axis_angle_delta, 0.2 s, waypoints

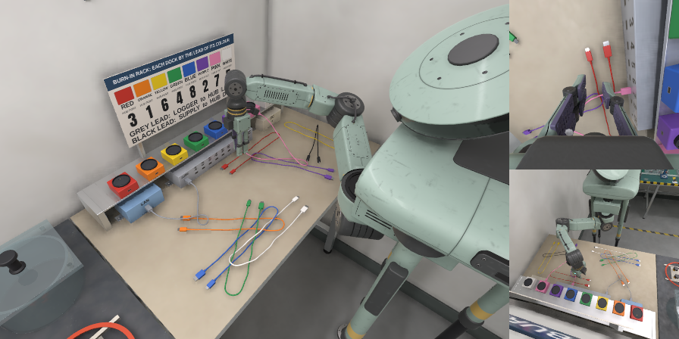R 710 -59 943, 0 0 -100, 97 -23 0, 27. Base. Camera 123 525 1582, 49 -56 -67, -76 -66 -1

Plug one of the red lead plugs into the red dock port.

position: -0.6 2.2 -2.0; rotation: 0.00 0.00 1.00 8.0
base: 0.0 0.0 0.0
